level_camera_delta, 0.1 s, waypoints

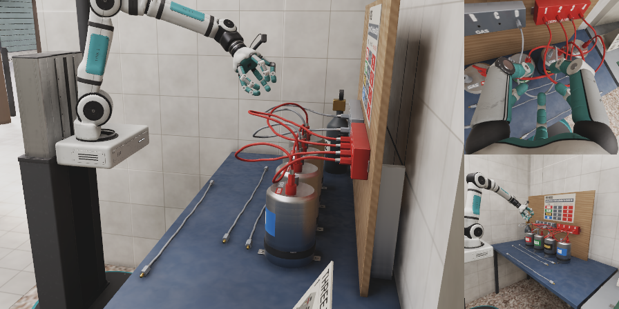R 107 215 1485, 53 65 -55, -84 47 -25, 53, tips 0 -35 147, 33 -11 147, 20 28 147, -20 28 146, -34 -11 147. Base. Camera 635, 0 29 96, 100 0 0

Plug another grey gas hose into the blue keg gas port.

R409504417518523499499t500499500i500500500m500500500r500500500l500500500 B500500500
